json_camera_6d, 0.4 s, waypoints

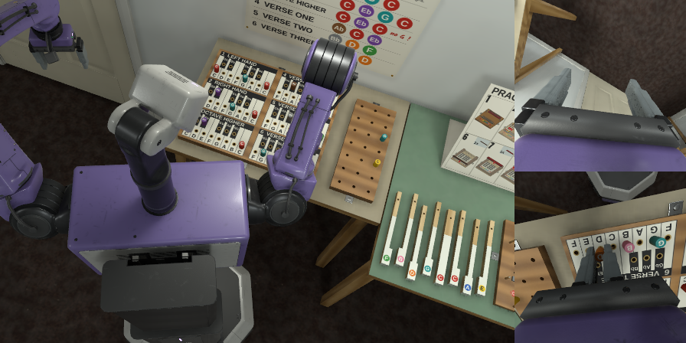R 115 -36 1373, -15 57 81, -94 -33 6, 15. L -509 -288 1219, -8 40 91, -99 4 -11, 94. Base. Camera 1290, 8 -40 -91
{"right": {"position": [0.115, -0.036, 1.373], "rotation": [-0.305, 0.749, -0.588, -0.941, -0.334, 0.063], "gripper": 0.015}, "left": {"position": [-0.509, -0.288, 1.219], "rotation": [0.080, 0.915, -0.396, -0.993, 0.040, -0.107], "gripper": 0.094}, "base": [0.000, 0.000, 0.000]}

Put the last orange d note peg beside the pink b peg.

{"right": {"position": [0.115, -0.034, 1.380], "rotation": [-0.305, 0.750, -0.587, -0.940, -0.334, 0.063], "gripper": 0.008}, "left": {"position": [-0.509, -0.288, 1.219], "rotation": [0.080, 0.915, -0.396, -0.993, 0.040, -0.108], "gripper": 0.094}, "base": [0.000, 0.000, 0.000]}
